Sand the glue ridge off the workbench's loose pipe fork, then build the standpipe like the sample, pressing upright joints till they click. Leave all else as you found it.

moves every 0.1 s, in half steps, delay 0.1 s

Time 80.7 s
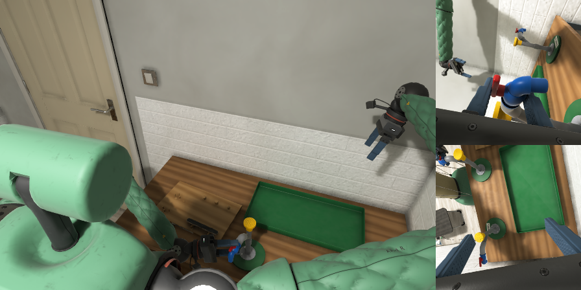C537 R630654444464593494537520591110e626609322 L516724397600492499508599509045e372675469

hold
L498498499
hold
hold
L498498499501500498516
hold
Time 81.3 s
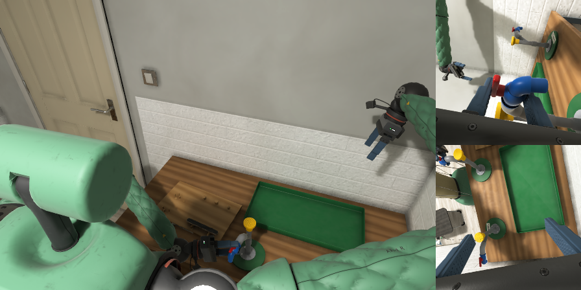C537 R630654445464593494537520591110e626609322 L516724397600492500508599511045e372675469

L498498499500500500500
hold
L484496497
L463498495
L439500497e453488500
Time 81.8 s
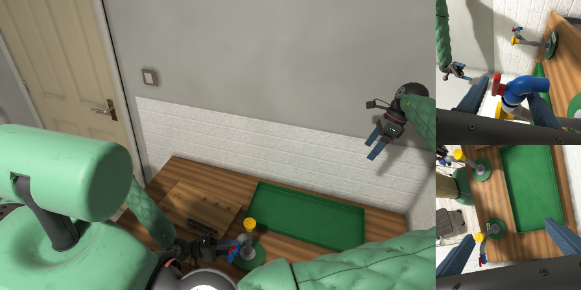C537 R630654445464593494537520591110e626609322 L513724397600492500508599511061e369675468

L423500502e439482499
L411494506500500500540e418476496
L399490515500500500540e399470492
L404484519500500500540e388476481
L421488514500500500540e381504466
